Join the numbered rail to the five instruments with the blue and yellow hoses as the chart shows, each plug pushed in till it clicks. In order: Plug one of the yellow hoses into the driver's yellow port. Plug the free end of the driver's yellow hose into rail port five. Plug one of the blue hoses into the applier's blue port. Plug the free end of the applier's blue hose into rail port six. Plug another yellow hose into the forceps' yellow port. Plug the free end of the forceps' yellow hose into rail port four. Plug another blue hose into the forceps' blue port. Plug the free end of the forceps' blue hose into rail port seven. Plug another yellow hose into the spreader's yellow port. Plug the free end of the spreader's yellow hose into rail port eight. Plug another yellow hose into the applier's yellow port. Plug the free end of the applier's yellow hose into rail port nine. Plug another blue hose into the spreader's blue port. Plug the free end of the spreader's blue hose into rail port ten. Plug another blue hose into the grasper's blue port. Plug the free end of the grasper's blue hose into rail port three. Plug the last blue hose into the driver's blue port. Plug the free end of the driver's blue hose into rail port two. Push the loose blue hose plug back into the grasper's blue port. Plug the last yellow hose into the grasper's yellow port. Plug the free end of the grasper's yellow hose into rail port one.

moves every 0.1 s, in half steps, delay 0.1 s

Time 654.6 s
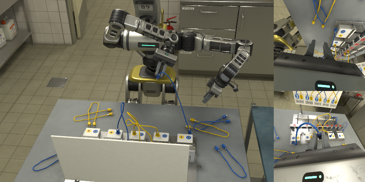C535 R517736612465549420408467520015e473673653 L575763605454587516467500405028e634721660

R471616499480516474500e522564456
R464614495480514474500e509580449
R459610491480514474500e506580454
R454606488483512477500e492590452
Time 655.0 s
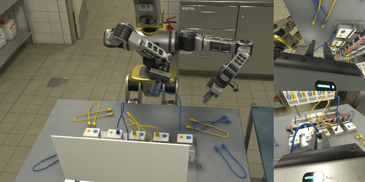C535 R509761611465543417407489534015e476690642 L575763605454587516467500405028e634721660

R450602485486510482500e470606449
R452592477492506490500e452610455
R459578469497502495500e458582473
R469554453e458552485
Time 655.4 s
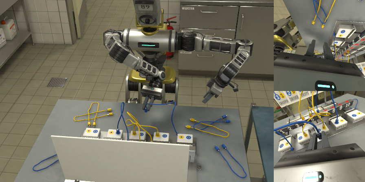C535 R499782605464540416408500539015e468711633 L575763605454587516467500405028e634720660

R477532436e461532490 Le498496501
R482516425500500500500
R488508425
R492508436
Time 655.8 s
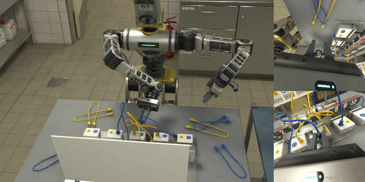C535 R495787590464540416408500539015e462715632 L575763605453587516467500405028e634720660

R494512451e484514498
R497514472e488526497
R499514489e492526498
R501512498
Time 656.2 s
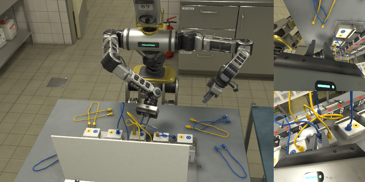C535 R494790583464540416408500539015e459720631 L575763605454587516467500406028e634719660

R500508500
R500502500
hold
hold
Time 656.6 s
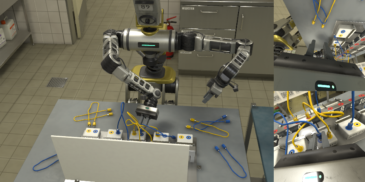C535 R494791583465540416408500539015e459721631 L575763605453587516467500405028e634720660

hold
hold
hold
hold
